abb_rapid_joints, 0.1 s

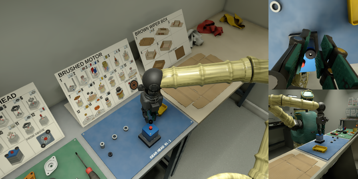R joints 140 43 58 121 -58 -78 69, 580 -140 118, 1 0 -100, -8 -100 0, 22. Torso joints 449. Camera 113 147 890, 61 -28 -74, -40 -92 1
MoveAbsJ [139.6,43.2,58.4,120.8,-57.7,-78.5,68.9], vmax, fine, tool0;
g_MoveTo 21.9;
Set_torso [448.7];

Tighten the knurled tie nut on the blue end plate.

MoveAbsJ [136.7,43.8,62.0,121.0,-59.1,-80.0,50.2], vmax, fine, tool0;
